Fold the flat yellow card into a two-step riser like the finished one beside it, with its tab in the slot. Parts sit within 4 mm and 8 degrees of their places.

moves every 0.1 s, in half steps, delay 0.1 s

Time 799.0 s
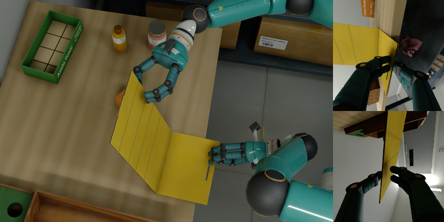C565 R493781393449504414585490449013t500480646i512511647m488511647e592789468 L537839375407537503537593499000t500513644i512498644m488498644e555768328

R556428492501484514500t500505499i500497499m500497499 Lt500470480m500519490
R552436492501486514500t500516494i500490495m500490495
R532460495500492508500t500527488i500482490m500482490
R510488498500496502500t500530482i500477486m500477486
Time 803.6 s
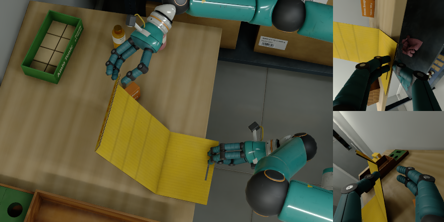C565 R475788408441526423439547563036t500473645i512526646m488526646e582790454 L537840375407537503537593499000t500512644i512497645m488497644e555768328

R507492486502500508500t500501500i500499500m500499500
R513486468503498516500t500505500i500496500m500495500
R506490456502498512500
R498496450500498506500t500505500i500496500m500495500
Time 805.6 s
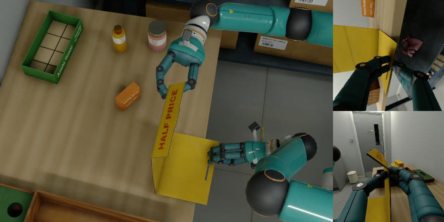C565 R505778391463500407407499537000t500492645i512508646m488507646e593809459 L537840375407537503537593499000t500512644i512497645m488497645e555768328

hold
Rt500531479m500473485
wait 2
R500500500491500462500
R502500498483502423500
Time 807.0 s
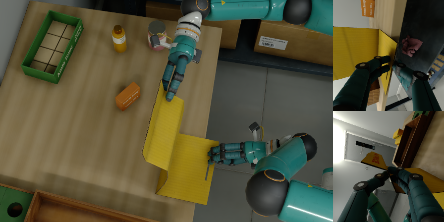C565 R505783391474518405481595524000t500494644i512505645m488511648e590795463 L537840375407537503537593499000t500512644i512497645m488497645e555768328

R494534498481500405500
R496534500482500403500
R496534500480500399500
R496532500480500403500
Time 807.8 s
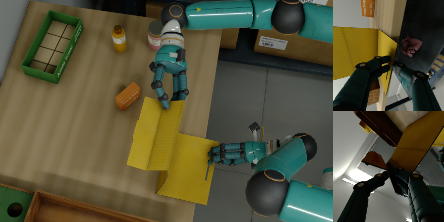C565 R504794391493514401576565504000t500494644i512506645m488510648e583791453 L537840375407537503537593499000t500512644i512497645m488497645e555768328

R500488498507502532500t500523486i500486493m500474487
R500478498514502565500t500508496i500495498m500491497
R502472500515502577500t500499500i500501500m500501500
R504474504515502571500t500498500i500502500m500502500
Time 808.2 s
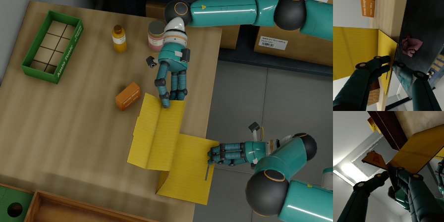C565 R504791391488517402552585509000t500494645i512506646m488511648e584792456 L537840375407537503537593499000t500512644i512497645m488497645e555768328

R507488530509502540500t500497500i500503500m500502500
R506500558498504504500t500497499i500504499m500503499
R492514554479512461500t500488500i500513501m500510499 Lt500468477i500519491m500517492
R473518527463520427500t500482500i500516501m500513499
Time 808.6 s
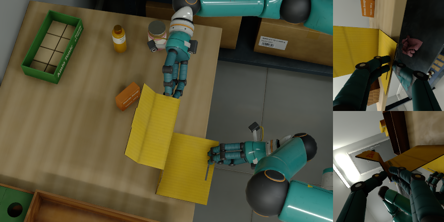C565 R505789399481517403535593509006t500489645i512510645m488515648e589793463 L537840375407537503537593499000t500512644i512497645m488497645e555768328

R464522511455524412500t500485500i500514501
R462522509455524410500t500492500m500506499
R462522509455524412500i500504500
R462522507455526412500
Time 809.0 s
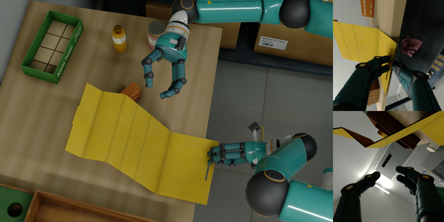C565 R498793402469500405582551474035t500473645i512525646m488526647e590798462 L537840375407537503537593499000t500512644i512497645m488497645e555768328

R464522507455526412500
R464520509455526410500
R464520509455526410500
R466518507459524418500
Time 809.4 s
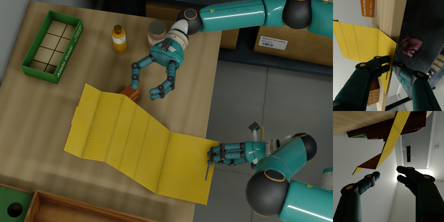C565 R489797404449496414585479451036t500473645i512526646m488527646e593801464 L537840375407537503537593499000t500512644i512497645m488497645e555768328

R478512503474514449500m500499500
hold
hold
R500500500500500500500
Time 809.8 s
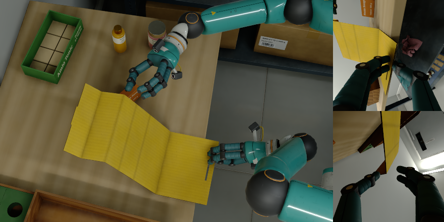C565 R485799405441500419569447450036t500473645i512526646m488526646e593799466 L537840375407537503537593499000t500512644i512497645m488497645e555768328

hold
R498502500500500498500t500504500i500496500m500496500
R486506495498500490500
R475510485497500484500t500504500i500496500m500496500
R475508465496500488500t500504500i500496500m500496500
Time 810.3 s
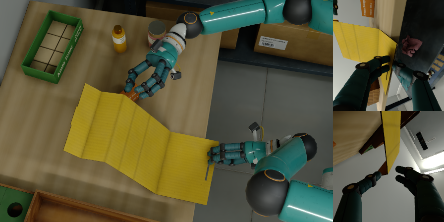C565 R483800404441502419566443450030t500476645i512523646m488523646e592798465 L537840375407537503537593499000t500512644i512497645m488497645e555768328

R486504453t500504500i500496500m500496500
R509492464502498512500t500504500i500496500m500496500
R533480483503494528500t500504500i500496500m500496500
R546476492503492536500t500504500i500496500m500496500
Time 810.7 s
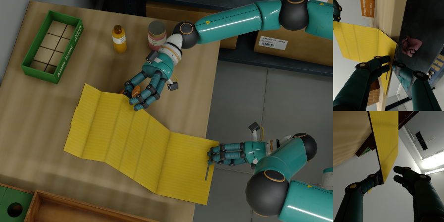C565 R483799396442500419568445451021t500480645i512518646m488518646e589798460 L537840375407537503537593499000t500512644i512497645m488497645e555768328

R552476490505490540500t500504500i500496500m500496500
R554480488505488540500t500504500i500496500m500496500
R554484488505488540500t500504500i500496500m500496500
R552488488505488538500t500504500i500496500m500496500
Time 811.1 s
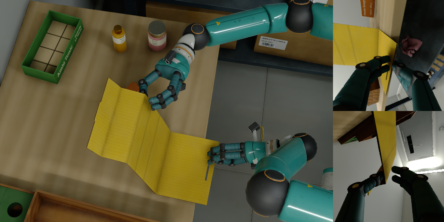C565 R495794394450487414584469456012t500485645i512514646m488514646e595805464 L537840375407537503537593499000t500512644i512497645m488497645e555768328

R548492490505490534500t500505500i500496500m500495500
R536496491505492526500t500505500i500496500m500495500
R526500493503494518500t500505500i500495500m500495500
R514500497502496508500t500505500i500495500m500495500
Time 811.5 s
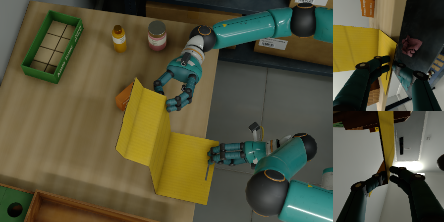C565 R504792392460480410592492461003t500490645i512510646m488509647e599811464 L537840375407537503537593499000t500512644i512497645m488497645e555768328

Rt500499500i500495500m500500499
Rt500507497i500496498m500495498
Rt500520489i500487493m500486493
Rt500531480i500479487m500477488
Rt500532478i500476486m500476486
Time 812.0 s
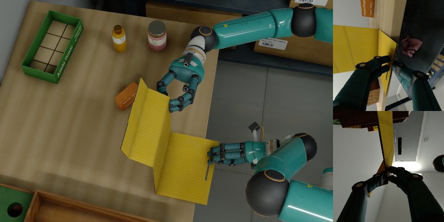C565 R506792391462480410592494462000t500491645i512507646m488507646e599812464 L537840375407537503537593499000t500512644i512497645m488497645e555768328

Rm500475486
hold
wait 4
R506502498511498538500
R512504496519496575500e483512467
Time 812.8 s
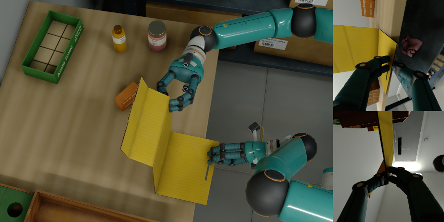C565 R506792391463480409593497462000t500492645i512506646m488506646e599812464 L537840375407537503537593499000t500512644i512497645m488497645e555768328

R512504494521496587500
R512506494521496589500i500475486m500478488
R512508494525496591500
R510512494527496589500i500472484m500480488
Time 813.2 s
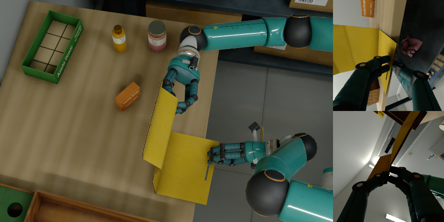C565 R509793390481477405575559471000t500493645i512509646m488504645e595814456 L537840375407537503537593499000t500512644i512497645m488497645e555768328

R506516496529496589500
R502522498531496589500
R500524498531498589500
R500526498531500589500
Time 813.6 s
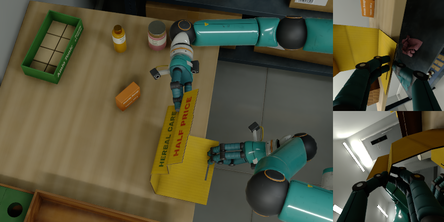C565 R511797390496491400522597491000t500493644i512509646m488504645e589808451 L537840375407537503537593499000t500512644i512497645m488497645e555768328

R498528498531502589500t500530480
R494528500531504587500
R492530500531506587500
R494532500531506587500
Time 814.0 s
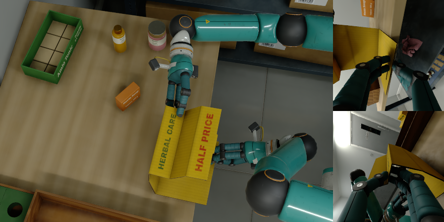C565 R511803390494512401458590513000t500493644i512509646m488504645e588806453 L537840375407537503537593499000t500512644i512497645m488497645e555768328

R498536500529508587500
R498540498527512589500
R500540498527512591500 Li500520489m500517492
R500540500525510587500t500528481i500472483m500478487
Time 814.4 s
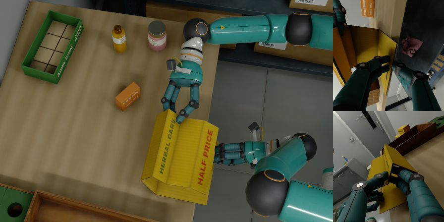C565 R510812390475524406415542533000t500494644i512509646m488505646e595813458 L537840375407537503537593499000t500512644i512496645m488497645e555768328

R496542502518510569500
R494540502510506548500
R504526500507502528500
R518512497504498512500
